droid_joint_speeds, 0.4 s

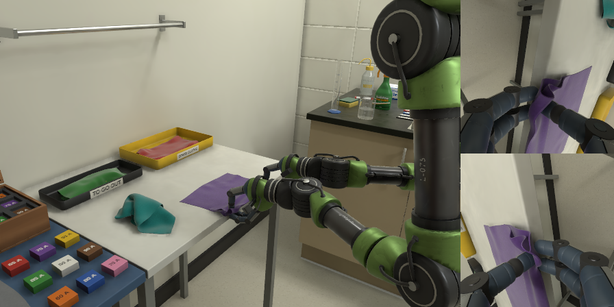R joints -36 -20 113 -79 -40 -97, 490 -80 8, 71 0 -71, -71 9 -70, 0, tips 0 -8 141, 12 5 143, -12 7 143. L joints -30 -23 115 -77 -33 -98, 492 107 8, 71 -1 -71, 71 8 70, 0, tips 0 7 140, 12 -7 143, -12 -7 143. Torso joints 610. Base. Camera -14 890 549, 51 -77 -37, -83 -56 2

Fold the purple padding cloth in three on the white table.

[0.00, 0.00, 0.01, 0.01, 0.00, -0.01, 1.00, 0.000, 0.003, -0.001, 0.000, -0.004, -0.002, 0.000, -0.003, -0.002, 0.00, 0.00, 0.01, 0.02, 0.00, -0.02, 1.00, 0.000, 0.000, 0.000, 0.000, 0.003, 0.000, 0.000, 0.003, -0.001, 0.000, 0.000, 0.000, 0.000]
